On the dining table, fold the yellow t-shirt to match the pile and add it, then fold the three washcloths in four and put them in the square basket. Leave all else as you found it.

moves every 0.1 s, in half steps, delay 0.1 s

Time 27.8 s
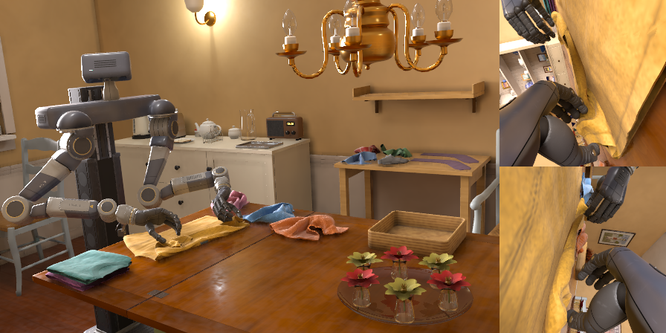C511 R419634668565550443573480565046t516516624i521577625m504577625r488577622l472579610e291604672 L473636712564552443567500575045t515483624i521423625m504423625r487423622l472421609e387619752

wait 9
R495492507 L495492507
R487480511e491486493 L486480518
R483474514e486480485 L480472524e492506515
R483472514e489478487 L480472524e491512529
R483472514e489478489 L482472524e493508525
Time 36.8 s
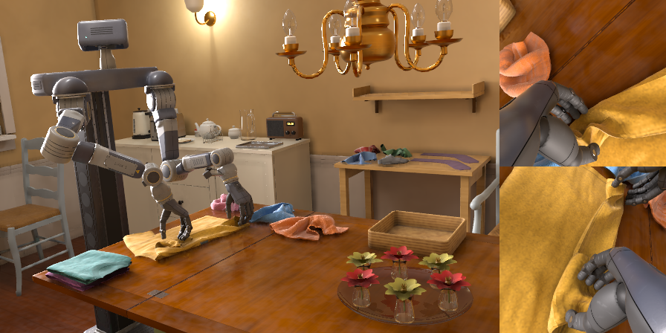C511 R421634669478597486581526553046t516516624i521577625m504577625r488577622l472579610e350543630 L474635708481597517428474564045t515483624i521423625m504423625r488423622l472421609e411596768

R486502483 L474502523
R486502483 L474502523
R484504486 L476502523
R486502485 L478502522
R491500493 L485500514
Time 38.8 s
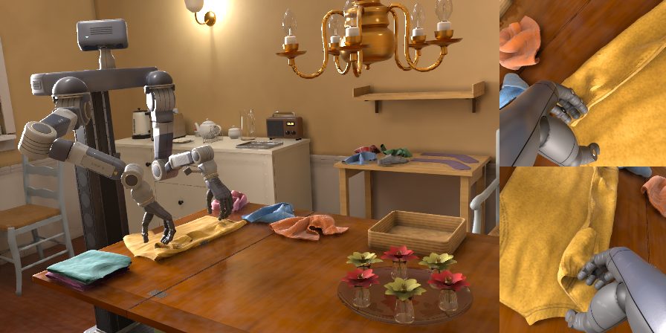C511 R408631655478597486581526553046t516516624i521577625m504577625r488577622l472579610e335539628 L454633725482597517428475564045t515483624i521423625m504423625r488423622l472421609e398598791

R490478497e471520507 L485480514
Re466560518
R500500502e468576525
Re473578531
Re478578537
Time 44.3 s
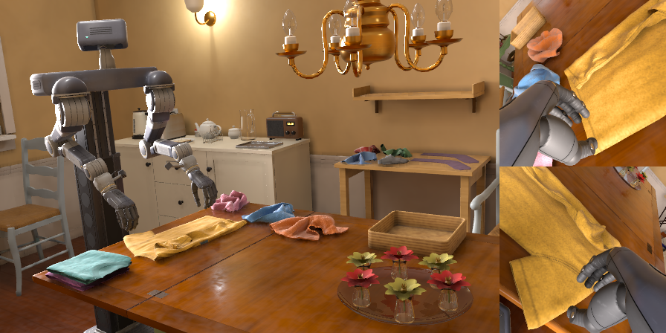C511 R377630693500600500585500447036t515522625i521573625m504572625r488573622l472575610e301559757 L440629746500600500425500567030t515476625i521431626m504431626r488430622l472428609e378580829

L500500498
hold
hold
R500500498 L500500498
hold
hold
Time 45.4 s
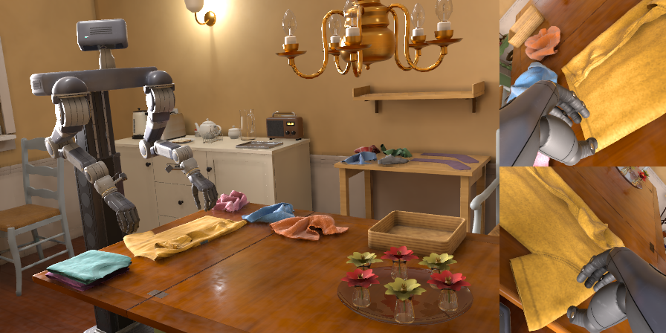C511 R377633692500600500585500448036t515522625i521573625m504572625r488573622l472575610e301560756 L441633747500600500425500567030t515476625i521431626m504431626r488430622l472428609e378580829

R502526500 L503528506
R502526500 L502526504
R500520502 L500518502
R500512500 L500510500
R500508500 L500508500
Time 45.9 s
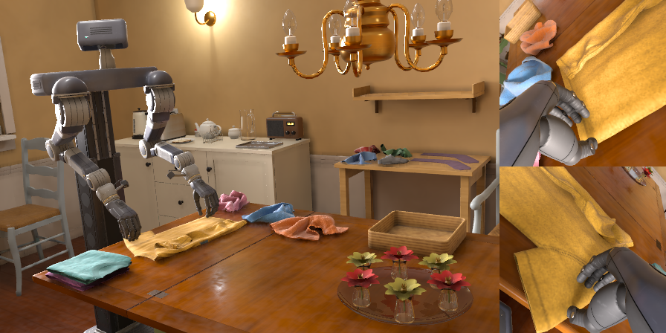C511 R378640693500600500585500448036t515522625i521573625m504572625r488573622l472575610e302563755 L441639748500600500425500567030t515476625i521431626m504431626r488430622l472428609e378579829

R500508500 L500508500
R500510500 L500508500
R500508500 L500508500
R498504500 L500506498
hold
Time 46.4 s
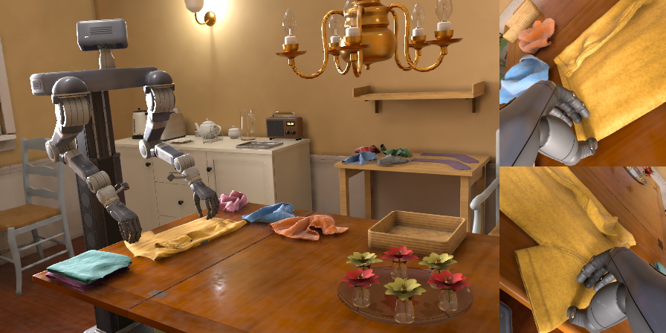C511 R378642693500600500585500447036t515522625i521572625m504572625r488573622l472575610e302564754 L442641748500600500425500567030t515476625i521431626m504431626r488430622l472428609e378580829

L498502500m500499500
Li500500499
Rt500502499i500498500m500498500r500498500l500498500 Lt500498500i500502500m500501500r500503500l500504500
R502502498t500509499i500497500r500494500l500495500 L500502498i500502500m500502500r500502500l500502500
Rt501519496i500492499m500495499 L502500498t500496500i500504500m500504500r500503500l500503500
R502502498t503532489i499484496m500492498l500496500 L502500498t501484496i500508498m500504499r500505500l500505500
R504502498t505538481i499478493m500488496r500496500l500496500 L502500498t503470489i499515495m500508497r500506500
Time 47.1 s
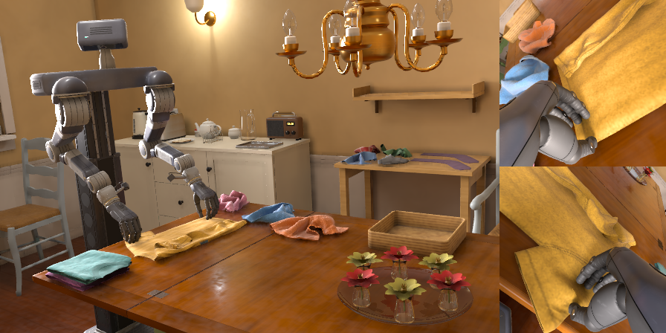C511 R378642692500600500585500448025t515530623i521569625m504570625r488569622l472571610e302564754 L442641748500600500425500567026t515473625i521433626m504433625r488433622l472431609e378580829

R504500498t503525487m500490497r500496500l500495500 L504500498t505461481i499521492m500511496r500505500l501505500
R504500496t502512495i500488497r500495500l500495500 L504500496i499517493m500510496r500503500l501503500
R504500496t501507498i500489497m500497500r500496500l500496500 L504500496t503479487i500516493m500508497r500503500l500503500
R504500498t501506499r500496500l500496500 L504500496t499517508i501496502m500497503r500504500l500504500
R504500498t500504499i499489497m501497500r500496500l501496500e495506492 L504500496t499514508i501498502m500498504r500506500l500506500
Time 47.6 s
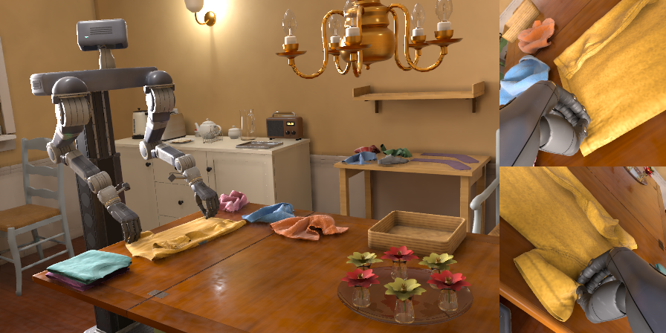C511 R379642692500600500585500448000t517551617i521562624m504560622r488562622l472564610e303565754 L443642747500600500425500567000t516448616i520442623m504445621r488439622l473438609e379581828

R504500498t500506498i499488496m501496500e495506492 L504500496t499511507i499499502m500499503r500506500l500506500
R504502498t503519489i499480492m501492498r500497500l500498500e497506494 L502500496t500502502i500502501m500502501r500506500l500506500
R504502496t503523485i499477490m500491496l500498500e495508490 L502500498t500497501i500503501m500504501r500506500l500506500
R504502496m500490496e493508489 L502500498t500496500i500504500r500506500l500506500
R504502496t503523485i498476490r500498500l500498500e495508490 Lt500496500i500505500m500505500r500505499
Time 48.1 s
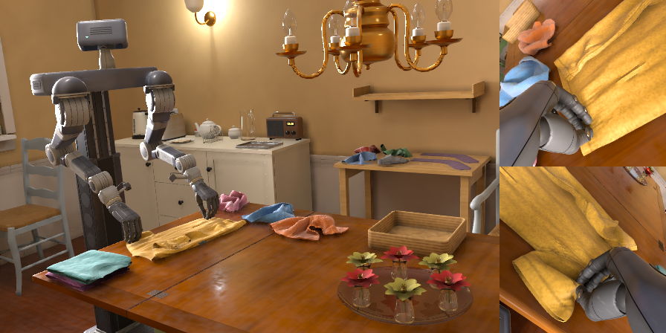C511 R380642691500600500585500448000t518552618i522562625m504558624r488558622l472560610e302567752 L443642746500600500425500567001t515459624i521442625m504445625r487448622l472446610e379582827

R504502498t503523485 Lt500495500i500506500m500506500
Rt503524485i497475490m501492497l500498500 Li500505500
R502502500r500498499 Li500507499m500505500
Rt503524484i496475489l500498500 Lt501487496i499509497m500506498l500501500
Ri493475489m500492496r500498500l500498500 Lt504468486i498519492m501510495
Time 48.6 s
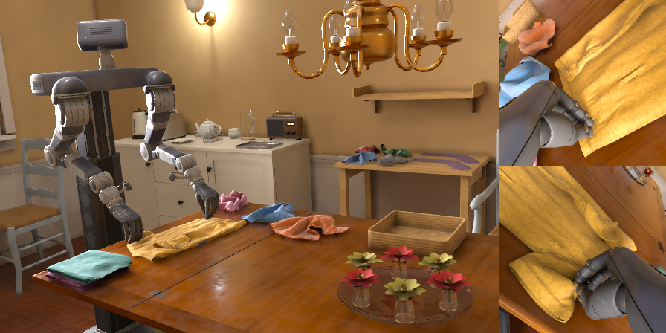C511 R381642691500600500585500447000t519554617i526560625m504554623r488555622l472557610e302568750 L444641746500600500425500567000t515457626i522447626m504451626r487453621l472450610e379582827

R498502500t503524484r500498500 Lt507453472i496526486m502513492
Lt508451469i497527485
Ri495474488m501492496l500499500 Lt509454470m502513492
Rt503524483m501491496r500499500 Lt509457471
Ri495473488l500499500
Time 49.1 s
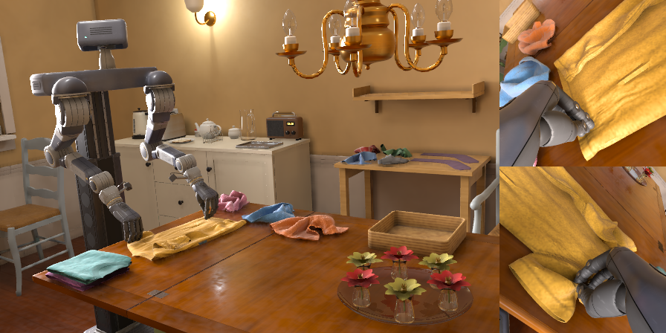C511 R381642691500600500585500447000t517555617i524561626m503553623r488553621l472555610e302568750 L444641746500600500425500567000t513451624i522450626m504452626r487453621l472451610e379582827

hold
Rr500499500
Rt504525483i497472487l500499500
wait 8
L500492500t507463477i496523488m501511493r500498501l500497500
L500482500t504488493i498505497m500494500r499487502l498489501
L500476498t502519501i500486500m500481500r499477501l499478501
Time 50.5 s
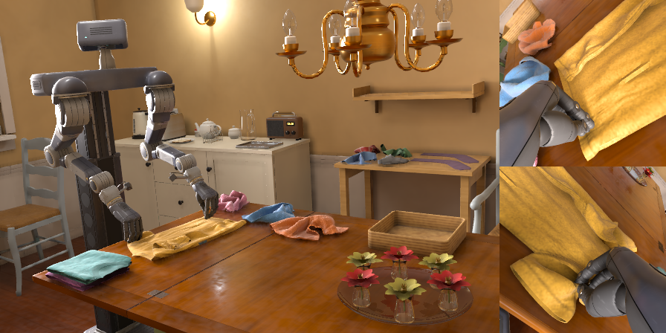C511 R381642691500600500585500448000t516555618i522561626m503553623r488552622l472553610e302568750 L444641746500600500425500567000t514450623i522450626m504452626r487453621l472451610e379582827

L500478498500502498500t502526502i499479500m500474502r499476500l500477500
L498486500500514500500t501527502i500483500m500480501r501485499
L496494500500526500500t500518500i499487500m500490499r501492499l502492499
L496496498500530500500l501496499
L498498498500530500500
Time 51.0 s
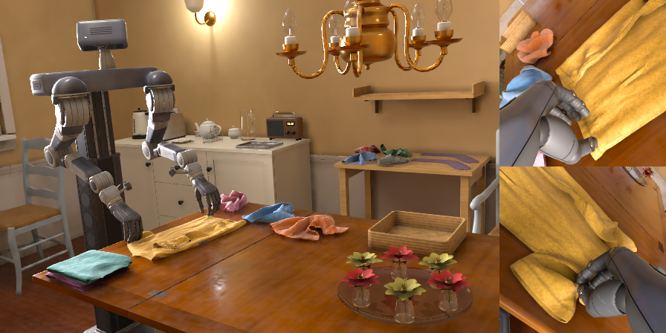C511 R381641691500600500585500448000t516555618i522561626m503553623r488552622l472553610e302568750 L443636746500600500433500574034t515477625i522428626m504426626r487426622l472425610e382581830

L496498500500532500500e547486529
L496498500500532500500
L496498498498530500500
L496498498498530500500
L496496500500532500500
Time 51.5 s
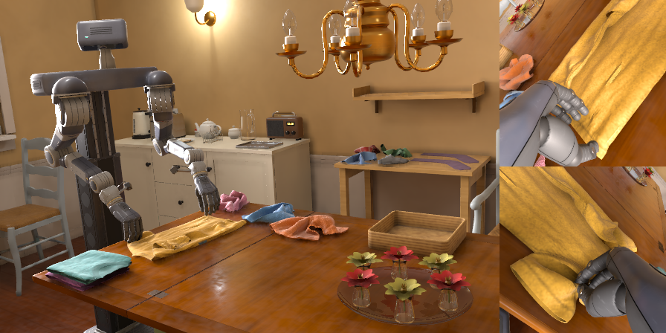C511 R381642691500600500585500448000t516555618i522561626m503553623r488552622l472553610e302568750 L442636746500600499457501591040t515480624i521425626m504426625r487425622l472423609e394577837

L496496500500532500500
L496498500500530500500
L496498498500530500500
L496498498498530500500e560478512
L496498498498532500500
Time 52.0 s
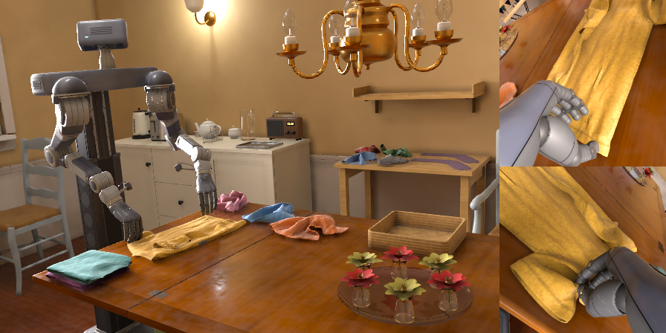C511 R381641691500600500585500448000t516555618i522561626m503553623r488552622l472553610e302568750 L441635746500600499486501599040t515480624i521425626m504426625r487425622l472423609e408573842

L498496500500532500500
L496496500500530500500
L496498500500530500500
L496498498500530500500
L496496498498530500500
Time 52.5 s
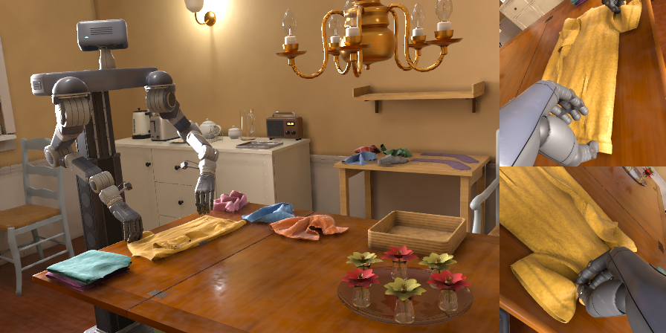C511 R381641691500600500585500448000t516555618i522561626m503553623r488552622l472553610e302568750 L440634746499600498516502599040t515480624i521425626m504425625r487425622l472423609e423567843

L496496498498532500500e523500490
L494498499500532500500e512512485
L494498499500530500500
L496498498500530500500
L496498500500532500500e518510482
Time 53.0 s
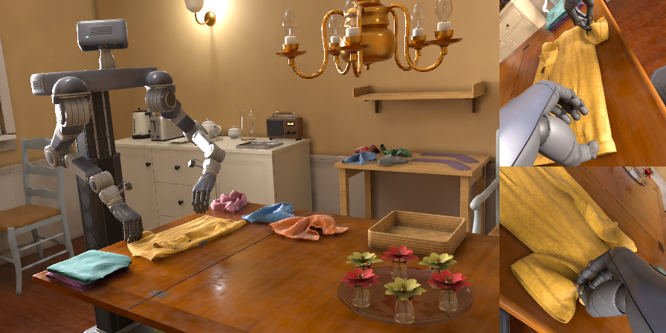C511 R381641691500600500585500447000t516555618i522561626m503553623r488552622l472553610e302568750 L439634746499600498545503589040t515480624i521425626m504425625r487425622l472423609e430568840

L496496500500532500500e506520479
L496496498500528500500
L496498498500518500500
hold
hold
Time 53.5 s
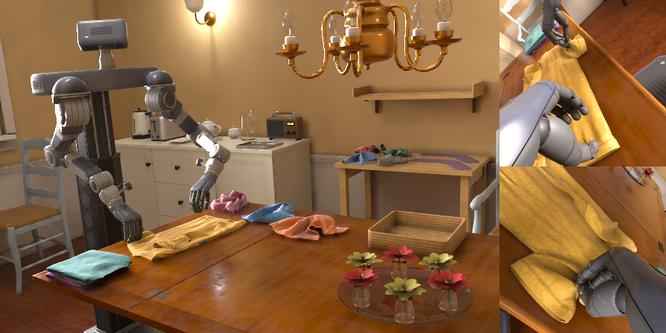C511 R382642691500600500585500447000t516555618i522561626m503553623r488552622l472553610e302568750 L439633746498600498566503575040t515480624i521425626m504425625r487425622l472423609e434570835

L496512500
L492522501
L490526501
L492524499
L494518499
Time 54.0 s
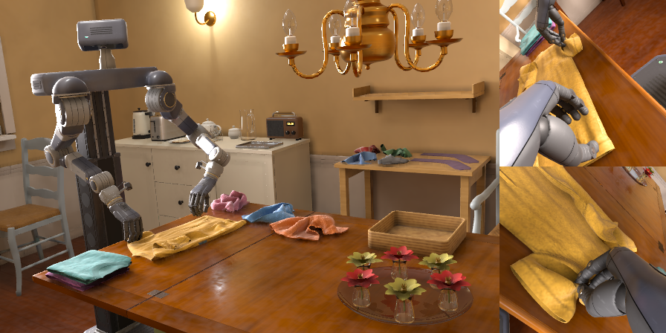C511 R382641691500600500585500447000t516555618i522561626m503553623r488552622l472553610e302568750 L437637746498600498567503574040t515480624i521425626m504425625r487425622l472423609e433571835

L498512500
L500508500
L500508498
L498508498
L498508500
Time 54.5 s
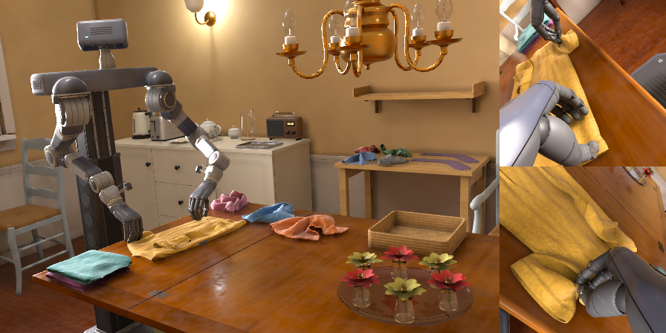C511 R382641691500600500585500447000t516555618i522561626m503553623r488552622l472553610e302568750 L437641746498600498567503575040t515480624i521425626m504425625r487425622l472423609e432573834

hold
Li500502499r500503500l500503500
L498502498t500492499i500506499m500502499r500507500l500507500
Lt501482497i500511498m500505499
Lt503468490i500517496m500509498
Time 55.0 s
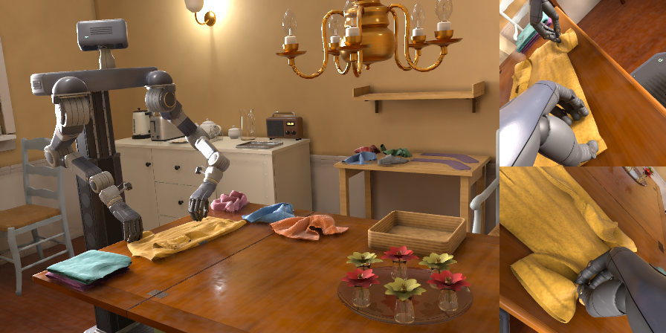C511 R382642691500600500585500447000t516555618i522561626m503553623r488552622l472553610e302568750 L437642746498600498567503575034t515477624i521429625m504426625r487429622l472428609e432573834

L496500496t505460482i499522493m500513497r500503500l500503500
Lt503473487m500512497r500505500l500505500
L496500496t502487495i500511497m500507499r500506500l500506500
Lt501494499i500511498r500506500l501506500
L498498496t500499501i500509498m500503500r500505500l501505500
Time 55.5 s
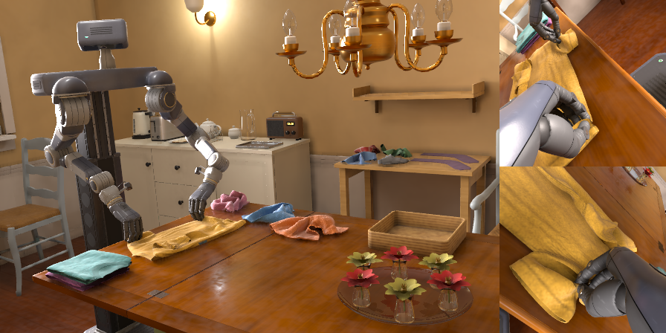C511 R382641691500600500585500447000t516555618i522561626m503553623r488552622l472553610e302568750 L436642746498600498567503574000t517452617i521439624m504438623r487437622l472435609e432573833

L498498496t499502502i500507498r500505500l500504500
Lt499503502i500506498m500502500l500503500
L496500498t499505502i500504499m500500501r500501500l500501500
L496500496t499507504i500500501m500500502r500504500l500504500
Li500500502m500502502r500505500l500505500
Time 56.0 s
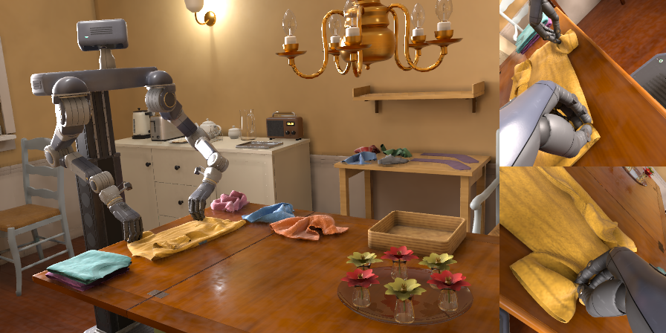C511 R382641691500600500585500447000t516555618i522561626m503553623r488552622l472553610e302568750 L436642745498600498567503575002t516458621i521442624m504440624r487442622l472440609e432573833

L498500496t500503503i500501502m500503501r500505500l500505500
L496500496t500498501i500504500m500504500r500506500l500505500
L496500496t500497501i500506500m500505500r500506500l500505500
Lt500495500i500506500m500505500r500505500l500505500
L498502498t500494500i500506500m500505500
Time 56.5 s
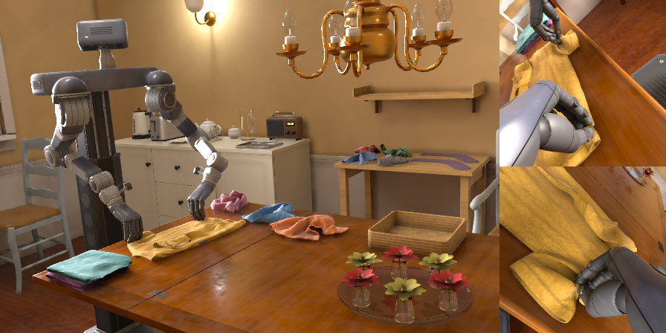C511 R382641691500600500585500447000t516555618i522561626m503553623r488552622l472553610e302568750 L435641744498600498567503575001t515461625i521445626m504445625r487451622l472448609e432574833

Lt500493499i500508498m500505500l501502500
Lt500497499m500506500
Lt500495498i500505498m500502499
Lt502477491i498513495m501506496
Lt505459480i497521490m501509494
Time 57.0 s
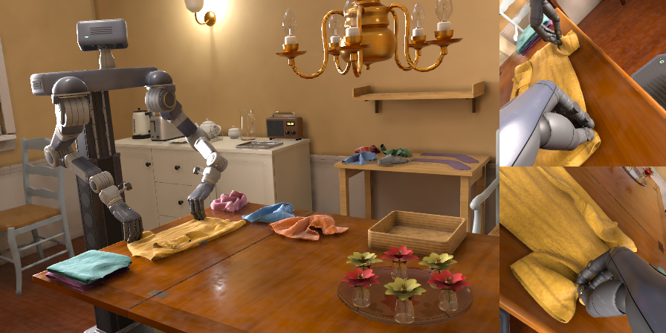C511 R381642691500600500585500447000t516555618i522561626m503553623r488552622l472553610e302568750 L435641744498600498567503575000t515462626i522449626m504449626r487453622l473451609e432574833

Lt507449469i496527485m501513492
Li497528485
L500502498
Lt508462474i497523487
hold
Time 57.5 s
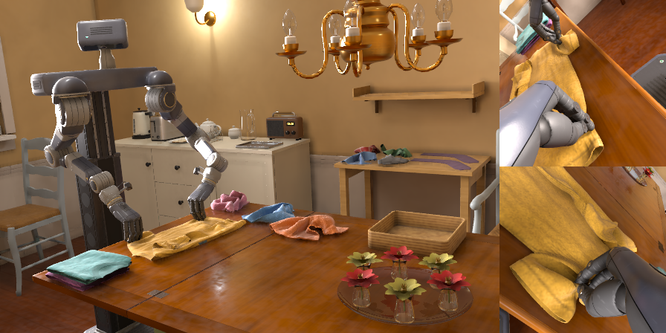C511 R382641691500600500585500447000t516555618i522561626m503553623r488552622l472553610e302568750 L435642744498600498567503575000t513449622i521453625m506449625r487453622l473451609e432574832

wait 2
L498484500
L498468500t508464475m499513493
L500476500t505478487i498512494m499506496r499493501l498493501
Lt502509500i500489501m499489500r499483501l497481501
Lt502525502i500474501m499478500r500474500l499475500
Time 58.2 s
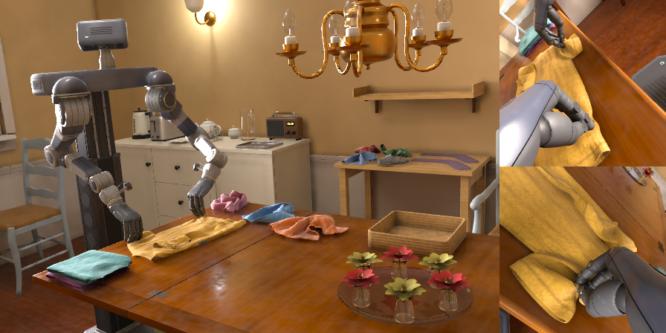C511 R381641691500600500585500447000t516555618i522561626m503553623r488552622l472553610e302568750 L435637744498600498567503575000t514449622i522452625m507447626r487451622l472450610e432573833

L500500498t502533503i500477501m499482500r500482499
Lt502529503i499480500m499485500r501491499l501490499
Lr501494499l502494499
Lr501495500
hold
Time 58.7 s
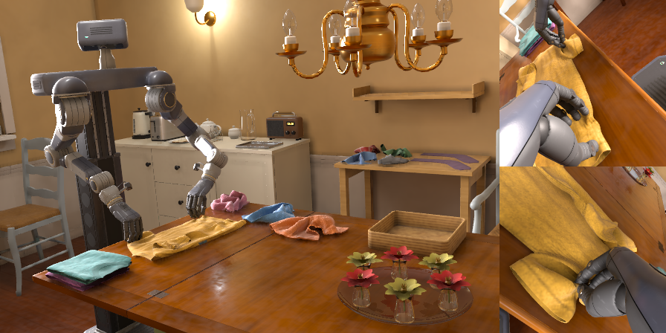C511 R382641691500600500585500447000t516555618i522561626m503553623r488552622l472553610e302568750 L435637744498600498567503575040t515480624i521425625m504425625r487427622l472424610e432573833

Lt500501500l500499500
hold
L500498500
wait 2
L500500500
L502500500
hold
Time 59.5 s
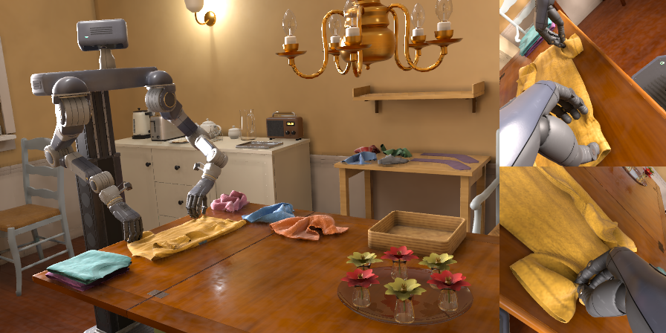C511 R382641691500600500585500447000t516555618i522561626m503553623r488552622l472553610e302568750 L436637744498600498567503575044t515482624i521424625m504424625r488423622l472421609e432573833

L500498500
L500498500
L502500500
hold
L500500500
